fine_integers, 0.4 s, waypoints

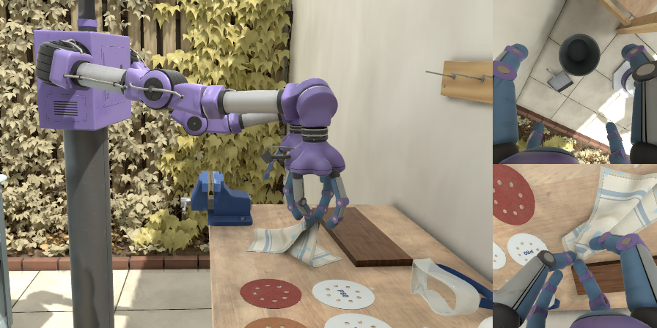R 779 -526 995, 5 -2 -100, 67 75 2, 0, tips 0 -11 180, 47 0 179, 0 9 178, -47 0 179. L 737 258 892, 0 0 -100, 0 -100 0, 195, tips 0 110 179, 110 0 179, 0 -110 179, -110 0 179. Camera 717 -1598 1354, -9 97 -22, 99 10 3
77888,-52607,99460,11009,28784,-36,0,0,-1071,17952,4700,4,17862,-3,880,17780,-4666,-7,17861,73657,25833,89218,-31407,7,-18,19540,0,10979,17881,10987,0,17877,0,-10987,17877,-10987,1,17877

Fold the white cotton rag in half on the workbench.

73548,-55505,99794,11940,29038,-12,54,0,-941,17889,4692,-1,17868,4,517,17514,-4695,-1,17869,73657,25837,89224,-31404,7,-17,19540,0,10978,17881,10987,0,17877,0,-10987,17877,-10987,1,17877
